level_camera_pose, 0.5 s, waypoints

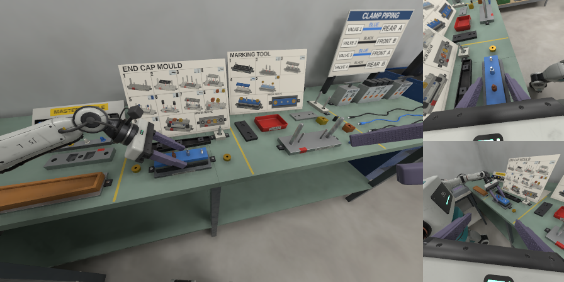R 273 173 152, -86 47 21, 41 38 83, 128. L -105 379 317, 69 71 15, 21 0 -98, 66. Base. Head 2 44. Camera 429, 0 70 72, 100 0 0
R568543288414547521541538583128 L474595329569571515521500402066 B500500500 E500500

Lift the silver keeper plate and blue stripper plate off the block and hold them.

L474595329569571515521500402026
